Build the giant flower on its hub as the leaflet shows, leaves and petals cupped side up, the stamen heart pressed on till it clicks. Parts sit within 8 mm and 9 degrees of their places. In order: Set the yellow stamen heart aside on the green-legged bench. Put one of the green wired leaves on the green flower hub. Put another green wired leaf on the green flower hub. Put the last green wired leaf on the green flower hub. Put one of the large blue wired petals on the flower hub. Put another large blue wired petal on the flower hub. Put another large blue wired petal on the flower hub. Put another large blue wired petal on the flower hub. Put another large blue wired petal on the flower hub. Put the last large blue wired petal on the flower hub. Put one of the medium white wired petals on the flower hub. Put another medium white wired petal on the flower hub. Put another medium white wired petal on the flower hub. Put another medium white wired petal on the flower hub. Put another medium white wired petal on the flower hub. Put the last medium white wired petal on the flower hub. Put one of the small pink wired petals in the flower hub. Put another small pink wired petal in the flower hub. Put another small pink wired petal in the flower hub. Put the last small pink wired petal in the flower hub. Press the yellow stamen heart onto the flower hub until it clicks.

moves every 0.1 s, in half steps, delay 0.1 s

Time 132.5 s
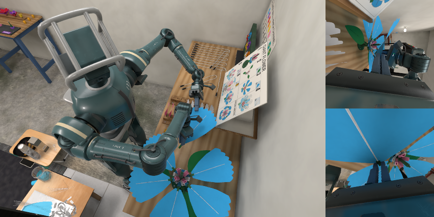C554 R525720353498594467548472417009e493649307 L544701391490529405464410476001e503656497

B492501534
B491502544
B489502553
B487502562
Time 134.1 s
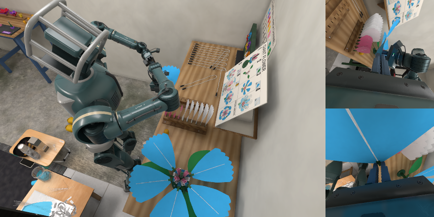C554 R500720429520594474591472469009e507649375 L490701471555529422489410459001e389656524

B497501513
hold
hold
hold
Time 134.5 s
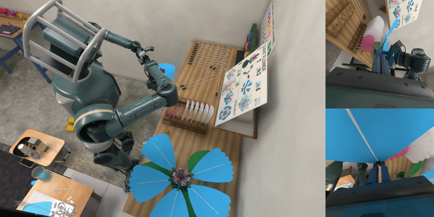C554 R497720432521594475592472473009e506649377 L486701474557529424490410458001e385656524

hold
hold
R500500500 L500500500500500500516
hold
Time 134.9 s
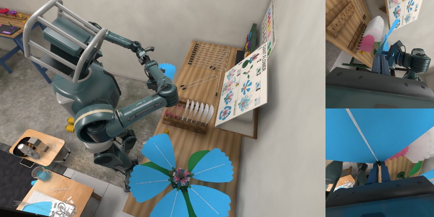C554 R498720432521594475592472473009e506649377 L486701473557529423490410458002e385656524

hold
hold
L499500502
L494498508
